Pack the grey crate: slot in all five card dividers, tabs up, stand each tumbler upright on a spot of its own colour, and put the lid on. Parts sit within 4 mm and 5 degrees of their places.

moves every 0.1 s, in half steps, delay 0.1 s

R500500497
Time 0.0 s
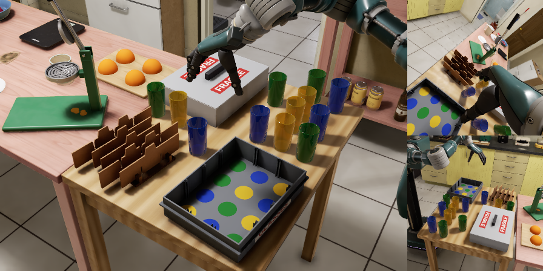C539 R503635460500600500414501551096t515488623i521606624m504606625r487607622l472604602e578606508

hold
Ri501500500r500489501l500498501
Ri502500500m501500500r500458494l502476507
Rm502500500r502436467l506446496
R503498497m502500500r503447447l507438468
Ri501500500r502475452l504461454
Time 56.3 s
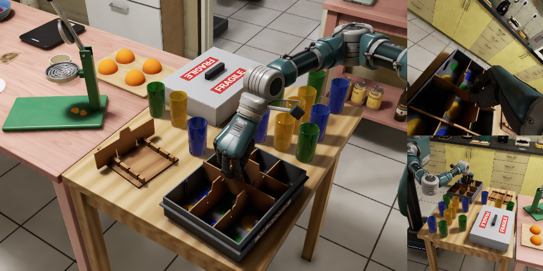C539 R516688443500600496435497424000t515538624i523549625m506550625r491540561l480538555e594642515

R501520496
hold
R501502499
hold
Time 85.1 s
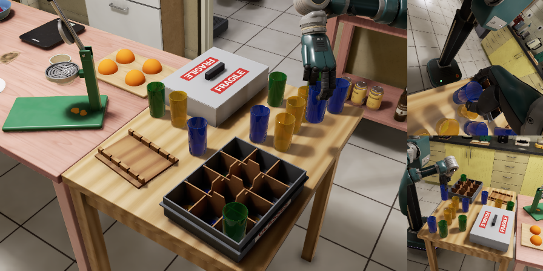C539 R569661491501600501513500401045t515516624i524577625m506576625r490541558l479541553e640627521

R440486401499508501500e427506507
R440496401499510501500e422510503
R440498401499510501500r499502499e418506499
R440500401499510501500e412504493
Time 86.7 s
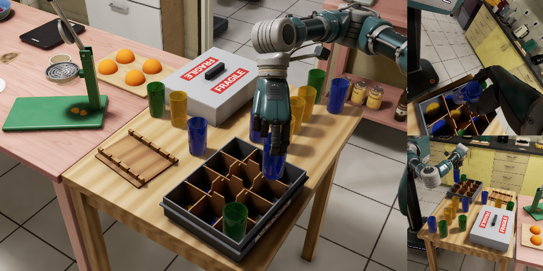C539 R536661439500600500496500400045t515516624i524577625m506576625r490543556l478542551e592630516

R499588499e510536498
R500584497
R500570497
R500550497
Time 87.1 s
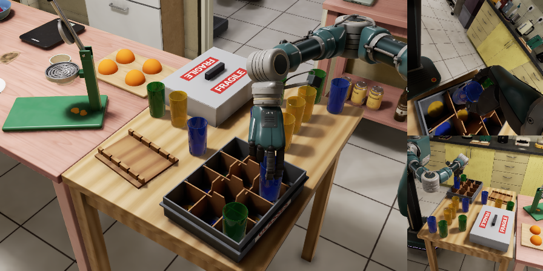C539 R535679439502600500496500400045t515516624i524577625m506576625r490543556l478542551e593637515

R503532497
R501514496
hold
R500500497
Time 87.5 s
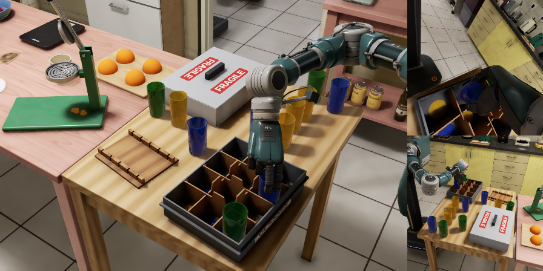C539 R535687439502600500496500400045t515516624i524577625m506576625r490543556l478542551e594641515

hold
Rt500510499i499494499m500495499
R501502499500498500500t500503500i500498500m500498500
Rt500499500i500501500m500501500
R500500497t500499500i500502500m500502500
Rt500498500i500502500m500502500
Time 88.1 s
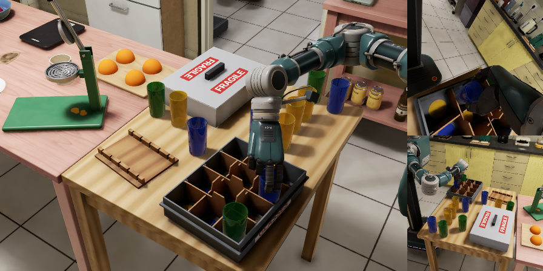C539 R535687439501600500497500400048t515515624i524578625m506577625r490543556l478542551e594641515

Rt500498500i500502500m500503500
R500496497t500495500i500505500m500506500r500499501l500499501
R501474499t500492500i500508500m500509500r500499502
R503452503500502500500t500494500m500507500r500498506l501498505
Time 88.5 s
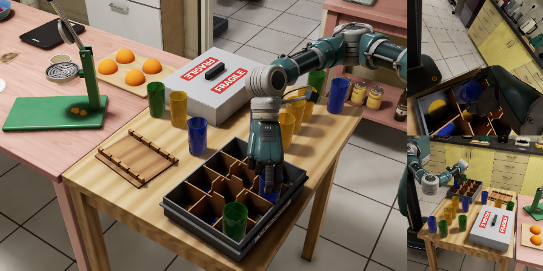C539 R535686439502600500497500400055t515512624i524582625m506582625r490542556l478541551e594641515

R509448522r500499504l501499504
R515458545500500500500i499501500l501498504
R521476573r500498503l501499503e557476521
R527492593500498500500r500498503
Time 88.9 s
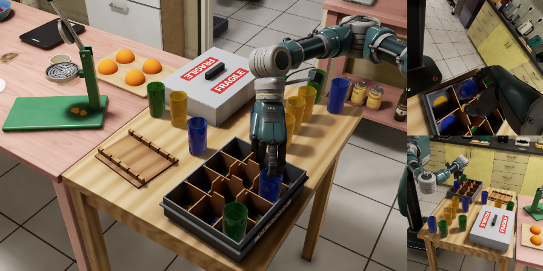C539 R537677446501600500497500400065t515507624i524587625m506587625r490541561l479539556e597637517

R532504603r500499503
R535508603500498500500r500500502l500500502
R533510604
R532508603503498500500r500501502
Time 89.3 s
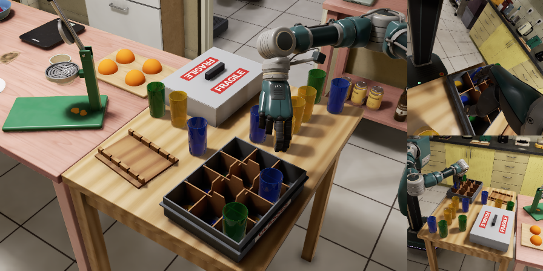C539 R544677468501600499498499400066t515507624i523587625m506587625r490539564l479539559e613635521

R530510601501496499500
R530508598e545488502
R527508581e535490501
R521506559e523494500
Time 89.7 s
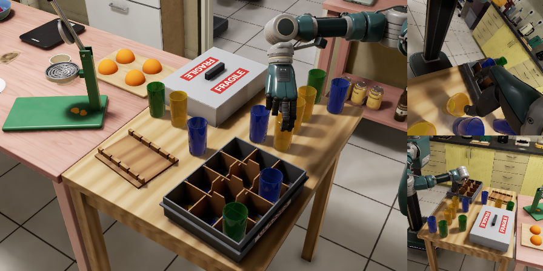C539 R550679489501600499499499400066t515507624i523587625m506587625r490540566l479539559e625633522

R510506529e511498500
R503502508
hold
hold
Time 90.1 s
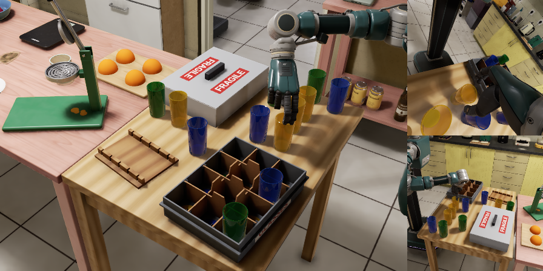C539 R552680495501600499499499400066t515507624i523587625m506587625r490540566l479539559e628633522

R500514497501498501500
R500528494
R501536496503500500500
R500532497
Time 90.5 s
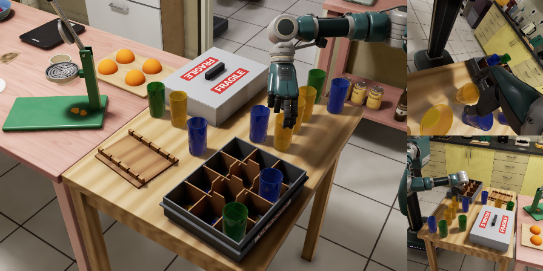C539 R552684495501600500500500400066t515507624i523587625m506587625r490540566l479539559e628633522

R500520497
hold
hold
hold
Rt500505500i500495500m500495500
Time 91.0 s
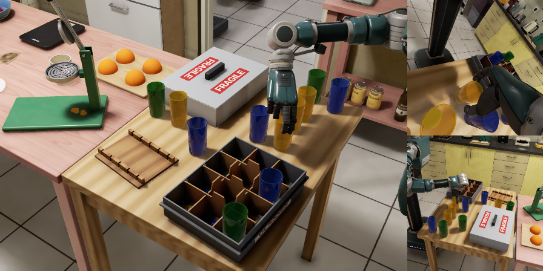C539 R552688495501600501500501400066t515507624i523587625m506587625r490540566l479539559e628635521

hold
Rm500495500
Rt500504500i500495500m500495500
Rt500504500i500495500m500495500
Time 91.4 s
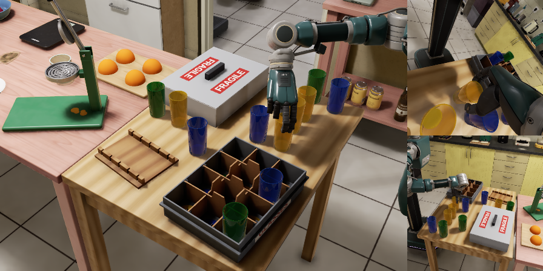C539 R552688495501600501500501400056t515511624i523582625m506582625r490540566l479539559e628635521

Rt500504500i500495500m500495500
Rt500504500i500495500m500495500
Rt500499500i501500500m500495500
Rt500501500i500499500m500499500
Rt500506499i500498499m500499499r500500499
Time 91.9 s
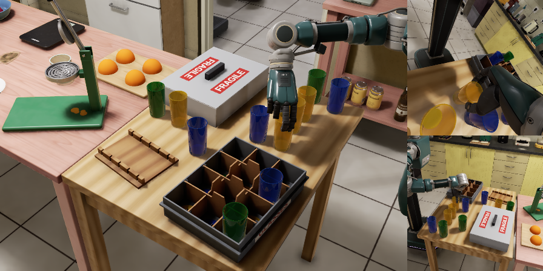C539 R552688495501600501500501400049t515513625i524578626m506576626r490540566l479539559e628635521

Rt501512499i499495500m500497499r500500497l501501498
Rt501515498i499494499m500495498
R501484496t501513498i499493499m500494498r500500497l501501497
R501460496t501513499i499492499m500492499r500500497
R497434486l500500498
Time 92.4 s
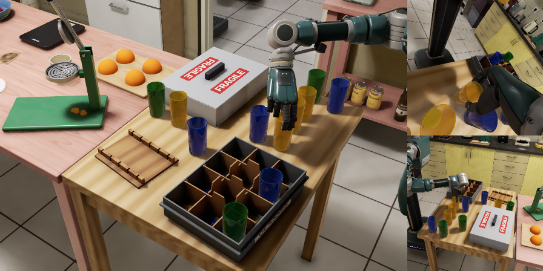C539 R552686495501600501500501400046t515515624i524577625m506576625r490540563l479540557e628635521

R491414472t500513498m500493499r500500497l500500498
R482408452500498500500i500493499l500500498e469476503
R475420431500496500500e456478502
R469436417500496500500r500501497l500501498e449482501
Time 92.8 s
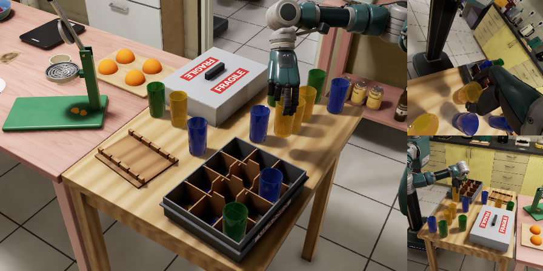C539 R550669488501600501501501400046t515515624i524576625m506575626r490540560l479540554e625631522

R467450407500496500500
R464464402
R461474399499496501500t501514498r500501498l500501498
R461480396499496501500
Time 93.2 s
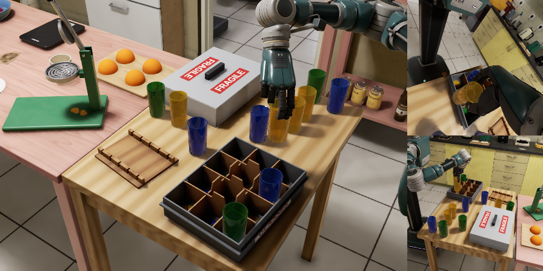C539 R542660469501600501503501400046t515515624i524576625m506575626r490541557l478541552e612628522

R463486397499496501500e418492479
R461490396500496500500r499502499
R461494396500496500500
R461496396499496501500
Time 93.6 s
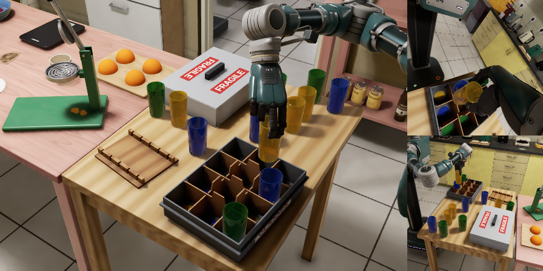C539 R534657448501600501507501400046t515515624i524576625m506575626r490543556l478542551e595627517

R464500399499496501500e419496458
R469506412e433498460
R476512435499498501500e454504470
R487512462e474508481
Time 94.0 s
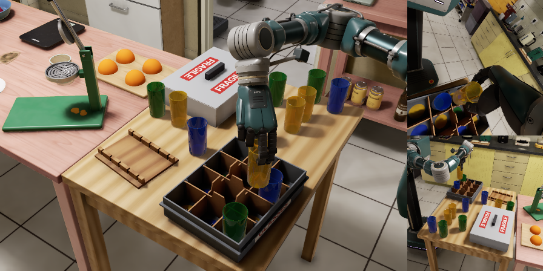C539 R526658429500600501509501400046t515515624i524576625m506575626r490543556l478542551e577626509

R497508483e490504493
R500500494500500500500
hold
hold
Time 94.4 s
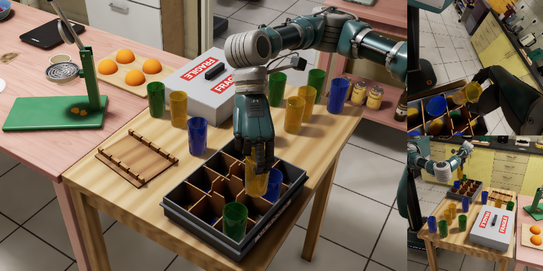C539 R525659426500600500510500400046t515515624i524576625m506575626r490543556l478542551e574627506

R499528496
R497558494
R499582496
R500588497
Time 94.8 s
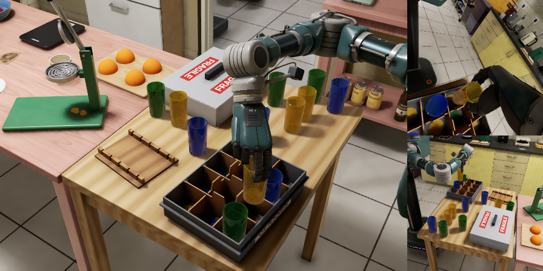C539 R524667426500600500510500400046t515515624i524576625m506575626r490543556l478542551e574630506

R501582496e511540500
R501568496e510532498
R500550497e507524498
R501534499e506518500
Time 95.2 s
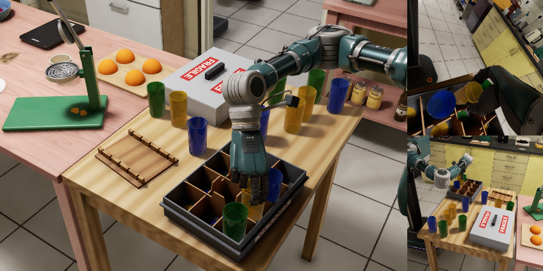C539 R524683425501600500510500400046t515515624i524576625m506575626r490543556l478542551e575638506

R501514499e503508500
Rt502514498i499493499m500493498e501500501
hold
R500498497
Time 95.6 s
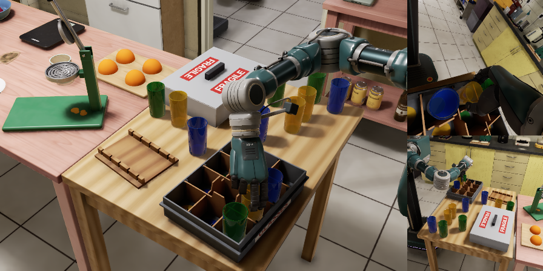C539 R524687425500600501510501400046t515515624i524576625m506575626r490543556l478542551e576641505

R500500497t501511499i499495499m500495498
Rt500504500i500498500m500498500
R500500497500498500500t499500500i500501500m500501500
Rt500499500i500501500m500502500
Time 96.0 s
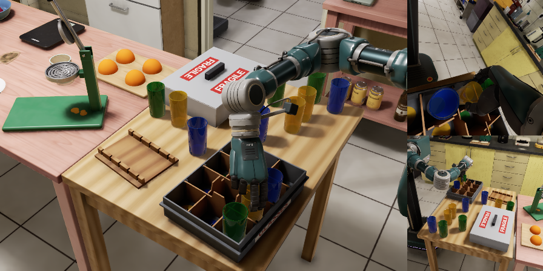C539 R524687425500600500510500400047t516514624i524577625m506576625r490543556l478542551e576641505

Rt500498500i500502500m500502500
Rt500498500i500502500m500502500
R501494499t500495500i500506500m500507500r500499501l500499501
R501474499500502500500t500493500i500509500m500510500r500499502
R504454504t500495500m500508500r500498506l501498505
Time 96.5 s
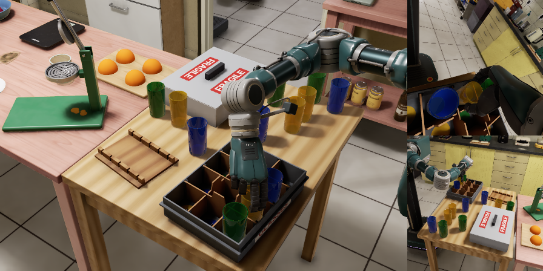C539 R524686425500600500511500401054t515511624i524580626m506579626r490543556l478541551e576640505

R515446525r500499504l501499504
R524450550r500498507
R534464577500498500500r500499505l501499503
R540478594r500499505e576482542
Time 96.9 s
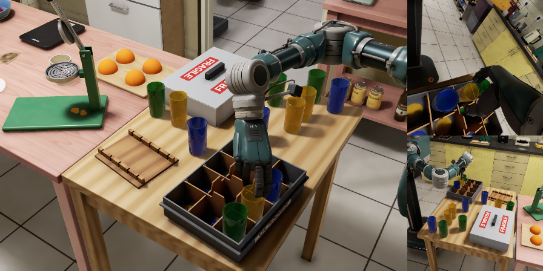C539 R527676431500600500510500400066t515506624i524587626m507587626r490541561l478540555e580636509

R544490601501498499500i499500500r500500502l501499503
R546496602501498499500
R546502602501496499500
R544506601l500501501
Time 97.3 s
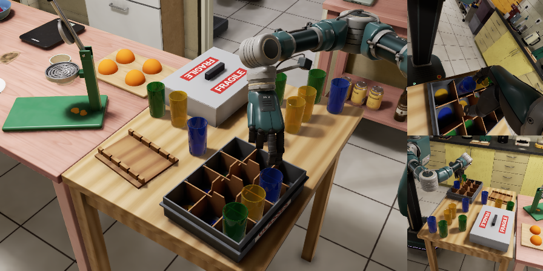C539 R536673452500600500511500401066t515506624i524587626m507587626r490540566l479538559e597634518

R544510601501498499500e578490517
R544510601501498499500
R544510601500496500500
R544512601
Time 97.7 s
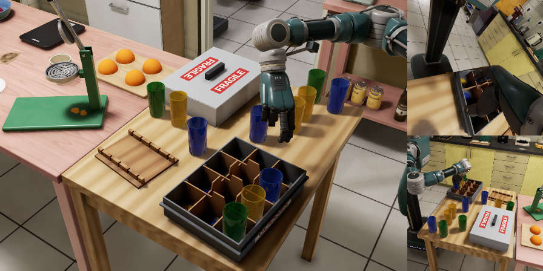C539 R545675474500600500513500401066t515506624i523587625m507587626r490540566l479539559e614632521

R543510602501498499500
R544510601501498499500
R544512601501498499500e545488499
R544512598501498499500
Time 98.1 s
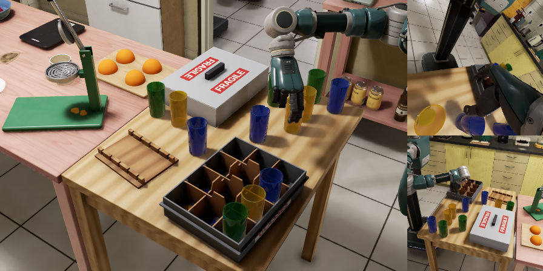C539 R555677496500600499515499401066t515506624i523587625m507587626r490540566l479539559e627632522

R536510581
R527510559501498499500
R515504531
hold
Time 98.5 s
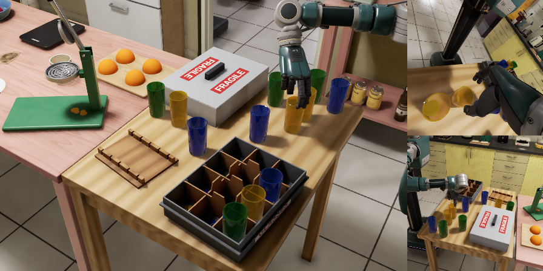C539 R562680513501600499516499401066t515506624i523587625m507587626r490540566l479539559e632631522

hold
hold
hold
R500516497501500501500e500514500
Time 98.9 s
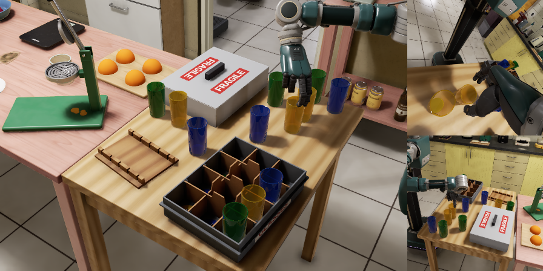C539 R563680515501600500516499401066t515506624i523587625m507587626r490540566l479539559e633630522

R499530499
R501538499
R500532497
R501520496
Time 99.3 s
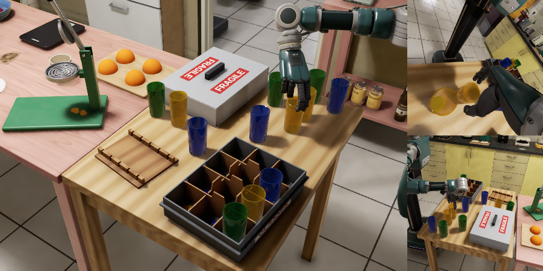C539 R563685515500600500516500401066t515506624i523587625m507587626r490540566l479539559e633633521

R500506497
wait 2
Rt500503500i500498500m500497500
Rt500505500i500496500m500495500
Ri500496500
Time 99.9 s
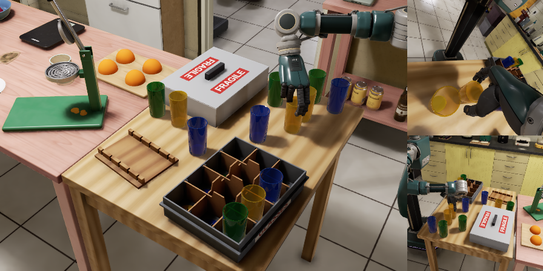C539 R563688515500600500516500401066t515506624i523587626m507587626r490540566l479539559e632634521

Rt500504500i500495500m500495500
Rt500504500i500495500m500495500
Rt499504500i500495500m500495500
Rt499504500i500495500m500494500
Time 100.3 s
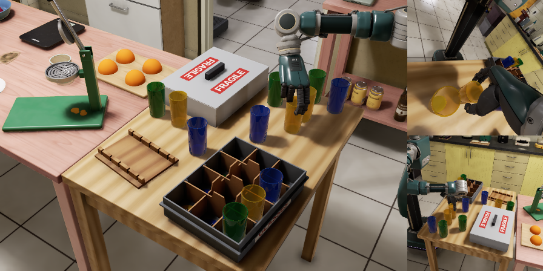C539 R563688515500600500516500401054t516512624i523581626m506580626r490540566l479539559e633634521

Rt500504500i500495500m500494500
Rt500499500i500495500m500498500
Rt500504500i500499500m500499499
Rt501510499i500498500m500497499r500501498l500500498
Rt501516498i500496499m500495498r500500497
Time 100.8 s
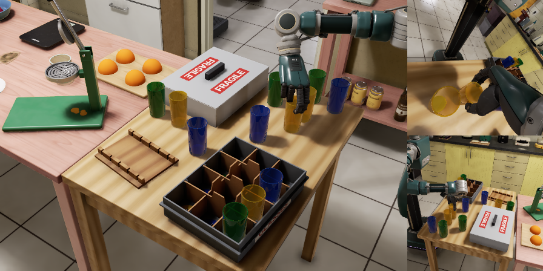C539 R563688515500600500516500401049t515513625i524577626m506576625r490540566l479539559e633634521

R500494497t501514498m500494498l501500497
R500476492500498500500t501514498i499492499m500492498r500500497
R497454480r500500497l501501498
R491440452l501501498
